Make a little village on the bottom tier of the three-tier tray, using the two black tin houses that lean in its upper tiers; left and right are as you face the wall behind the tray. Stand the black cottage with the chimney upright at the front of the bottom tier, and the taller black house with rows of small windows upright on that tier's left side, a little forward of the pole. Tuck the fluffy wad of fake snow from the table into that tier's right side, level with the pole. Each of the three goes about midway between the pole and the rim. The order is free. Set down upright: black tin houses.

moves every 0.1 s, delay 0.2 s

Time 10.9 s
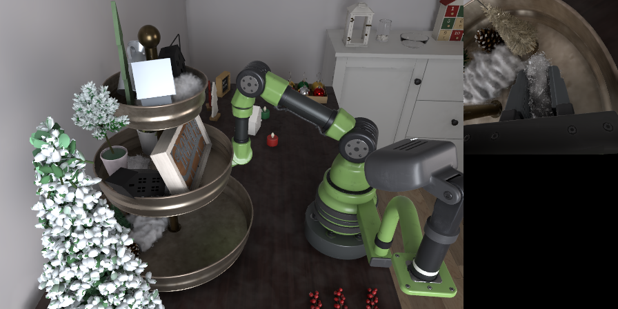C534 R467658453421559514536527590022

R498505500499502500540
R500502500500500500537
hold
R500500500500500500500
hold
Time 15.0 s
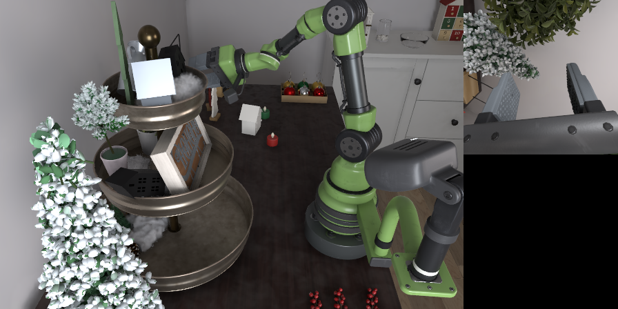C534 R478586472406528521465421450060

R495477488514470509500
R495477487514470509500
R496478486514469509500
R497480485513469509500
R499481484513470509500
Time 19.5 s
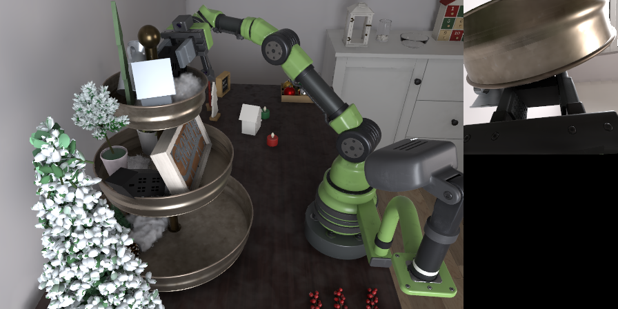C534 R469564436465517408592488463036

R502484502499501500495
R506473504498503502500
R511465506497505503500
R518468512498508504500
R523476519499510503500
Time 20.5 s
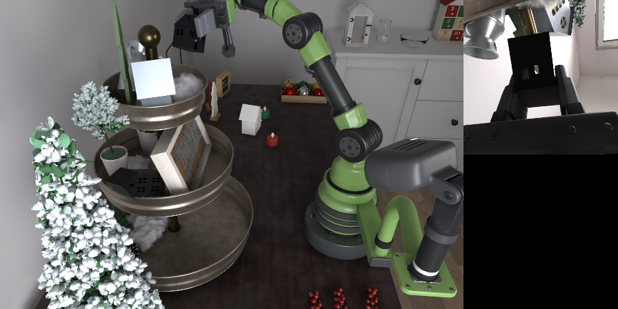C534 R479551445450514414586492449036

R500500500501500500500
hold
hold
R506507507500503500500
R514514515501505501500
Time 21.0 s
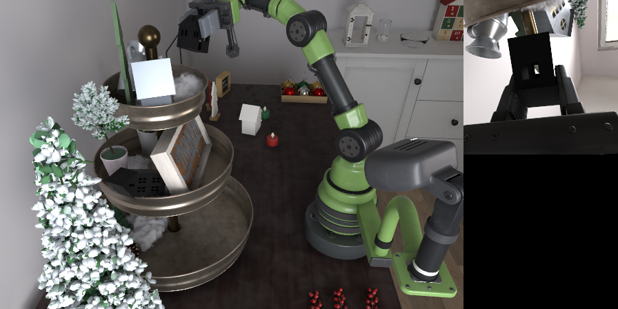C534 R481552446450515415585492448036

R522524522501508501500
R526533524502509500500
R527543522502510499500
R527552519503510499500
R526558514503509498500
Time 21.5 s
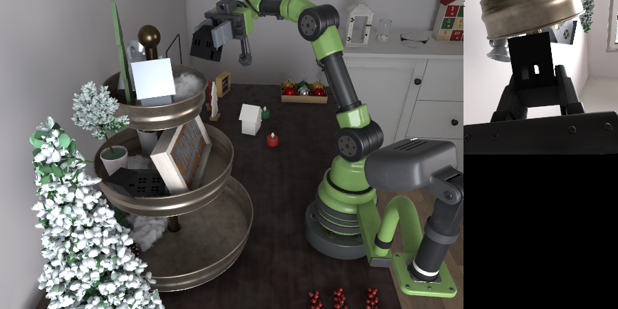C534 R488560453441515421580494440036

R525562510502508498500
R522564506502508497500
R520564503502508497500
R518565499503507497500
R516565495503507498500
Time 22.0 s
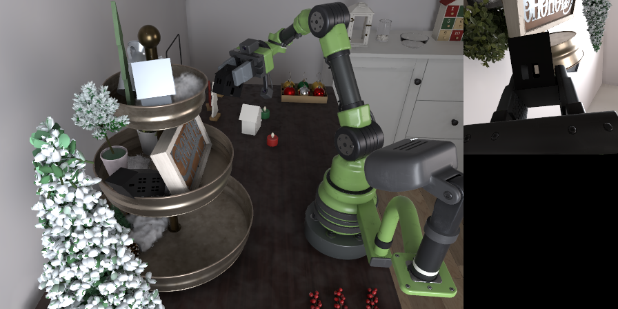C534 R498586458431518430570493429036

R512565490502507497500
R509565486502508497500
R504564481503507496500
R499562476504507496500
R489555469504506495500
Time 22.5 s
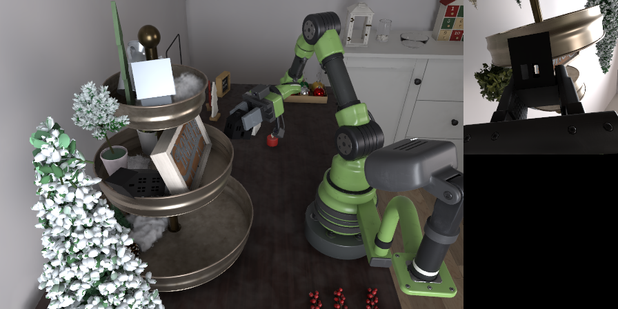C534 R504614455424522439561493421036

R481549463505506494500
R476545458506505492500
R475543456507505491500
R479542458508504489500
R484541462509503488500
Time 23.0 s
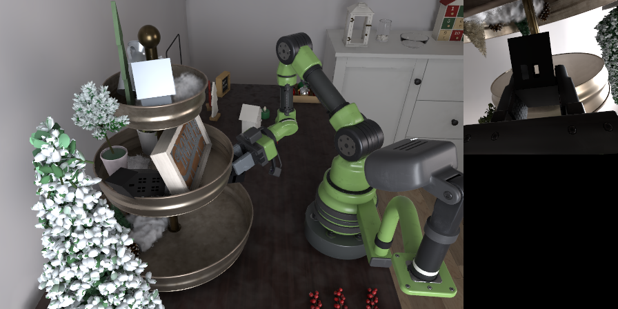C534 R497637440421532448553493416036

R487535468510502488500
R488528472511501489500
R488519476510501491500
R488513480509501492500
R490512485506502495500
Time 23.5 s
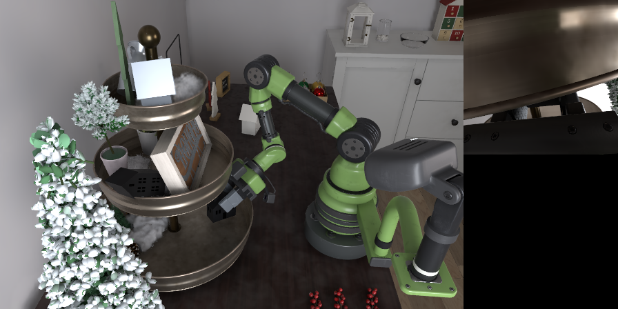C534 R491653425427552456549496413036

R492512490504501497500
R496510494
R498505498501500499526
hold
hold
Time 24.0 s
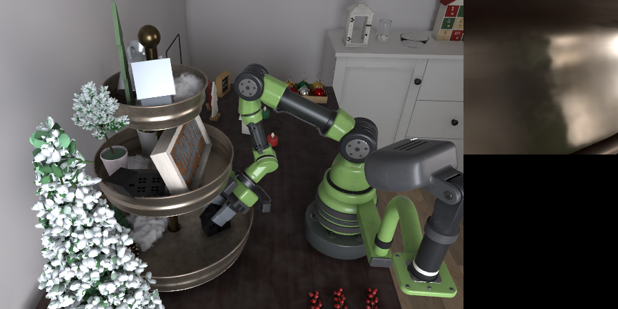C534 R487658420430560461548499412036

hold
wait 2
R508492505498499499500
R517484510497498499500
R527478514494496497500
R531476512492493496503
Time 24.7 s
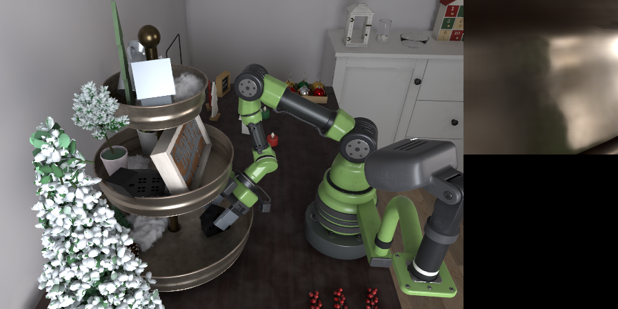C534 R488658420430560461548499412062

R532477506490489493500
R532480498490486490506
R529484489493484487500
R525489482496484485504
R521492475499484484500
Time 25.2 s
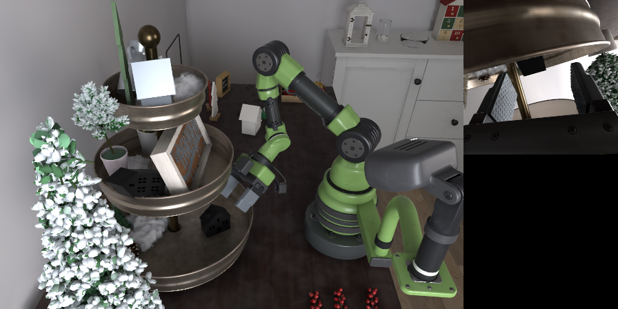C534 R500648424440560447557485419069

R519493468501484483506
R519493460504485482500
R517493452507487483500
R513493447511491486500
R506492445514495491500
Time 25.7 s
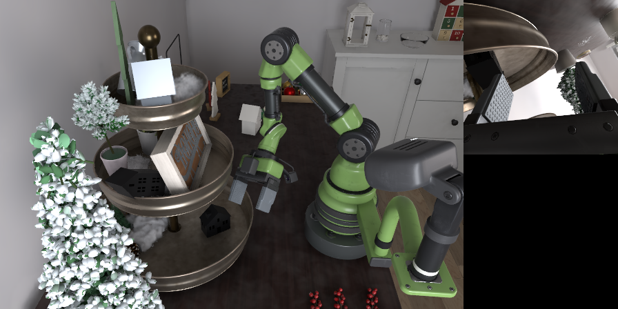C534 R509644412470569435568468434079

R497489447517500497500
R489486450518504503500
R482483457517507509500
R478482463516509512500
R475480470515510513500
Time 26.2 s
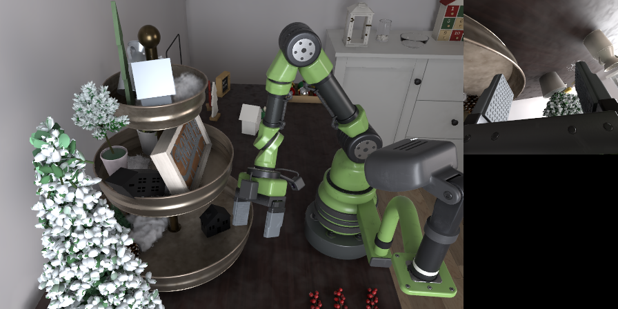C534 R511640390483585451568474432079

R474479475515511513500
R473478479515511513500
R472477481515511513500
R472476483515511513500
R472475485516512513500
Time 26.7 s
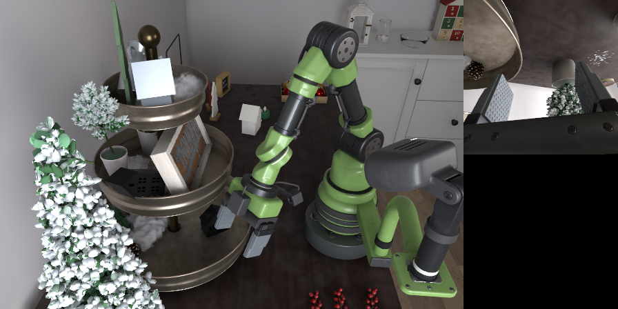C534 R500632377462589476559504419079

R472475488516512513500
R472475490516512512500
R472475493516512511500
R471475495516512511500
R470475498516513511500
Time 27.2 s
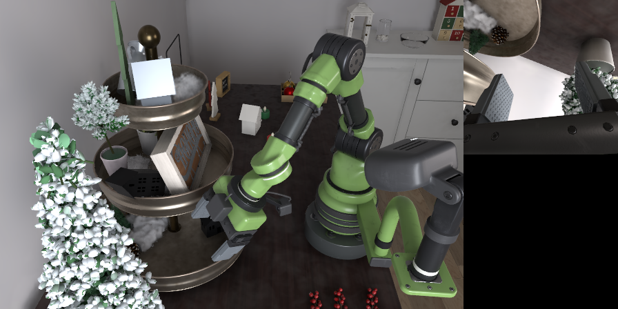C534 R488622371444583506541533415079

R470476501516513511500
R470477504516513511500
R470478506516513510500
R472481508514512509500
R475484509513511508500
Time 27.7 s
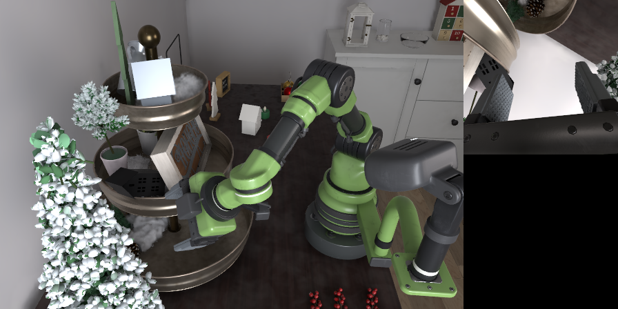C534 R475611371437569536519558421079

R479487510510509507500
R484490509508507506500
R490494506505504504500
R495497503
hold
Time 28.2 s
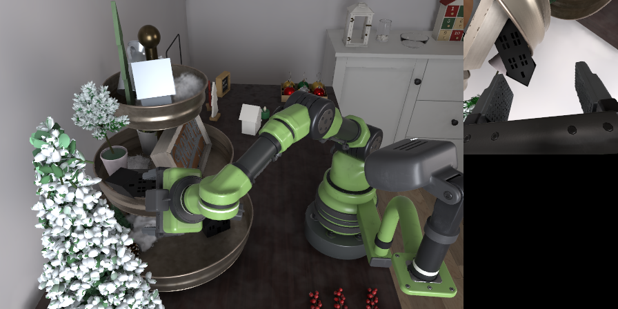C534 R465605374437553557500573432079

hold
hold
R495497502503502502500
R490494504505504503500
R485493508507505505500
R484493510508506505500
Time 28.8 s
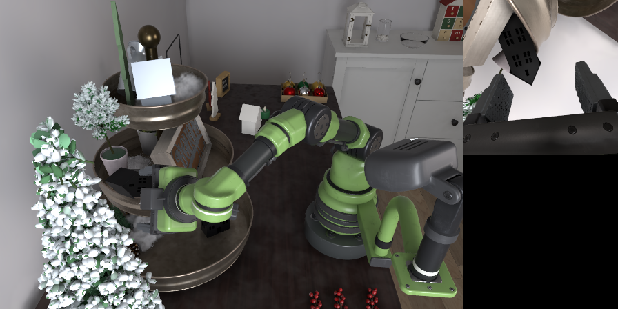C534 R463604375437550560497575434079

R483496513508506505500
R483500516506505504500
R484504517504503503500
R485506516
R487506513
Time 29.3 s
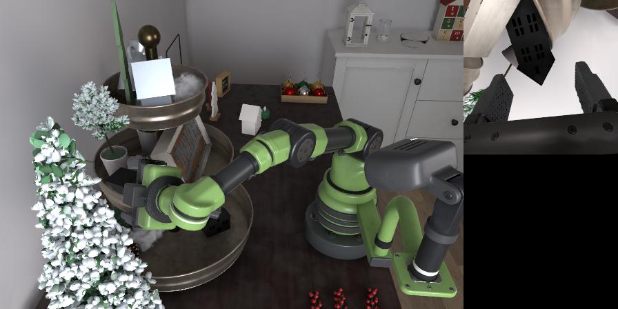C534 R457601379440540569488581442079

R490506511
hold
R498502503
hold
R499500500500500500495
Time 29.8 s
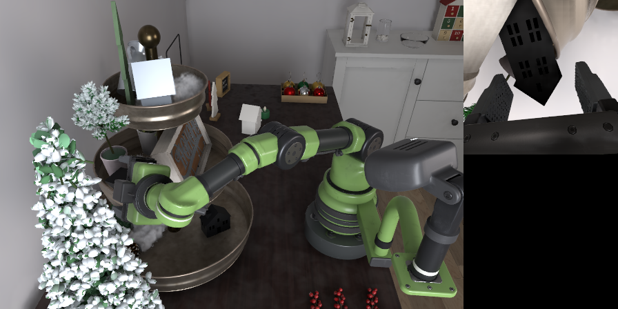C534 R451604386440537571485582445079

hold
R500500500500500500495
hold
R500500500500500500495
R500500500
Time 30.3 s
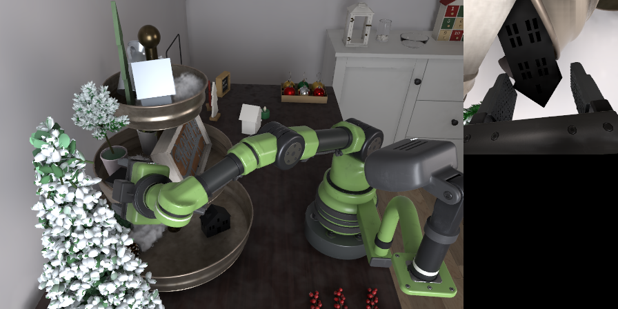C534 R451604386440537571485582445069

R500500500500500500495
hold
R500500500500500500495
hold
R500500500500500500495
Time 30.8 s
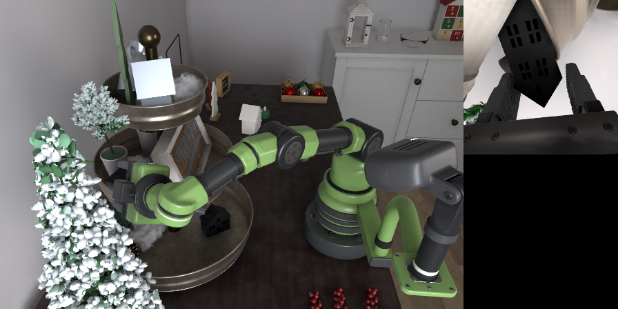C534 R451604386440537571485582445059

hold
R500501500500500499495
hold
R500500500500500500500
R500498499502500501500
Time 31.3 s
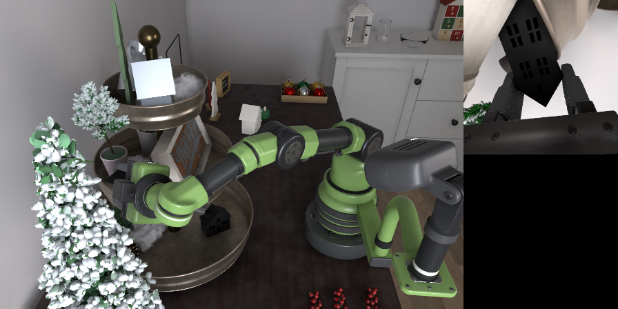C534 R451604386440537571485582445049

R499495498504500502500
R498496497507499504500
R498498494510497507505
R499494486512493508500
R501486478512490509500
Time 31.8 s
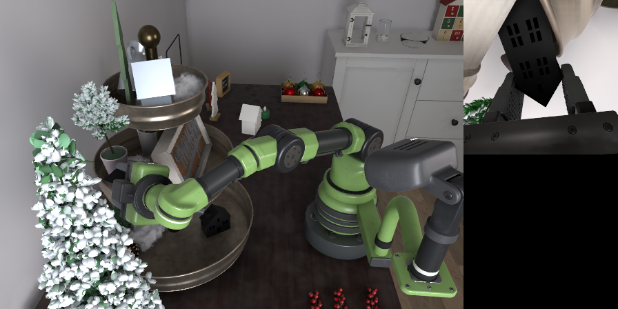C534 R451603385439533572484584448049

R505477473509487508500
R509471471506486507500
R511470473504487505500
R511474477502489503500
R508483485501493502500
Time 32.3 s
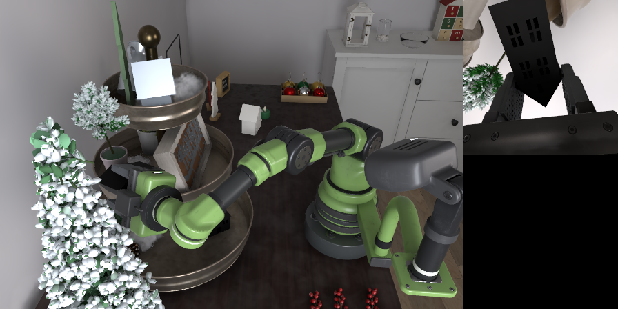C534 R451598378428516568480589458049

hold
hold
hold
hold
R509502493498497501500
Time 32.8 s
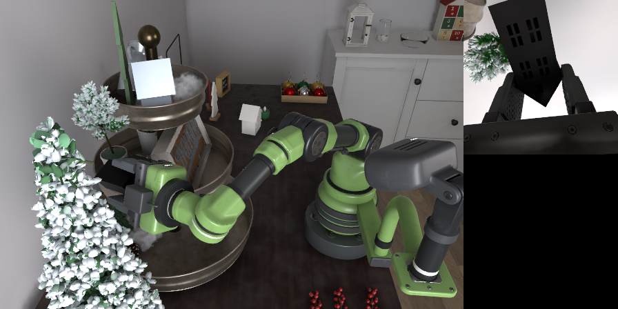C534 R455589370420511558482589458049

R518505486495495503500
R529511479491493505500
R534519476488493506500
R535532476486493507500
R532543481485494508500
R524554491485496508500
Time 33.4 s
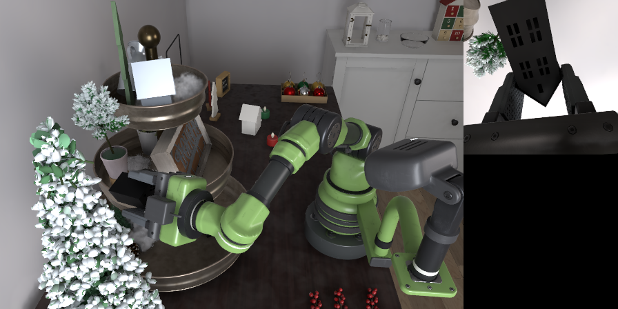C534 R463593364415511551480584449049

R515559503486497508500
R505560516488499508500
R499558527489500508500
R495554536489501508500
R494550541487502508500
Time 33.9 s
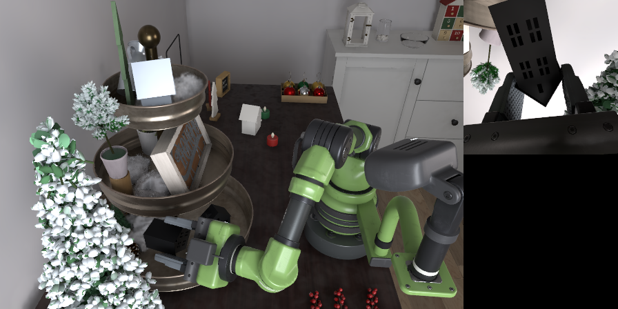C534 R472615361410510543474569432049

R495544540484503507500
R496538538481504506500
R498529532479505505500
R499522527478505505500
R499516521478504504500
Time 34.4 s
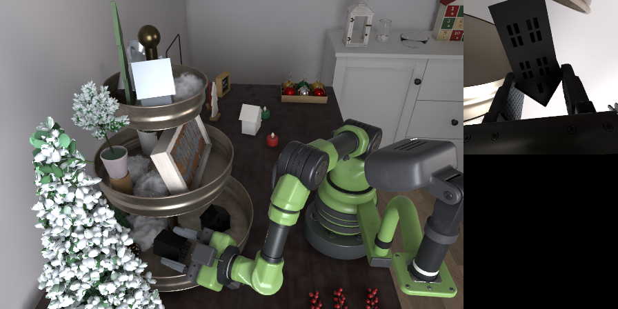C534 R470636377411508544465550421049

R499512518478504504500
R499508515479504503500
R498506513480504503500
R497504512483503503500
R497504511485502502500
